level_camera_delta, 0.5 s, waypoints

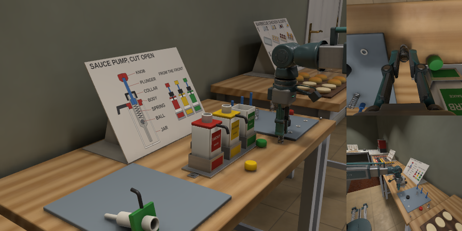R 330 381 1084, 0 100 0, -60 0 -80, 17. Base. Camera 425, 0 29 96, 100 1 0

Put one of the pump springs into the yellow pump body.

R469392483505500507484 B500500500
